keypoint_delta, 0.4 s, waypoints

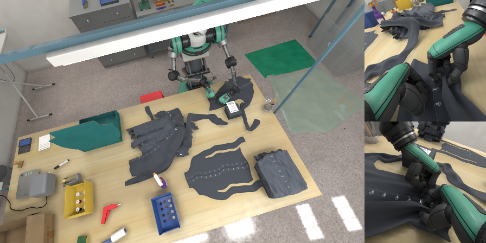R 211 1433 953, 37 93 9, 27 -2 -96, 0, tips 17 39 121, 17 57 123, 6 44 66, -10 40 59, -21 40 53. L 245 1434 913, -25 92 30, 75 -2 67, 0, tips 21 -44 80, 17 -50 125, 6 -43 75, -10 -40 66, -22 -39 60. Base. Camera 1450, -7 90 44, 100 8 0

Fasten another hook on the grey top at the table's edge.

R501501497500500500500500500t504532483i507468482m500501497r499502497l500501499 L499505500501500501501500500t500500501i498488502m500500501r500500501l500500500
